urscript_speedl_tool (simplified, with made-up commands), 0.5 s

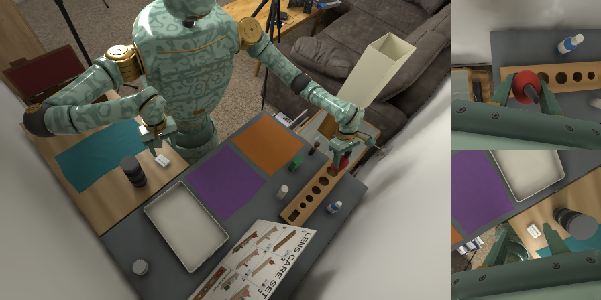R -168 715 438, 5 99 -9, -89 0 -46, 60. L 506 807 460, 20 91 -37, -88 0 -48, 44. Base. Camera 935, 5 85 53, 100 -6 0

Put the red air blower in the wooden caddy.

right: speedl(in_tool([0.000, 0.000, 0.000, 0.00, 0.00, 0.00]), a=5)
right: rq_move(116)
left: speedl(in_tool([-0.015, -0.009, 0.056, 0.00, 0.00, 0.00]), a=5)
left: rq_move(158)
set_base([0.000, 0.000, 0.000])
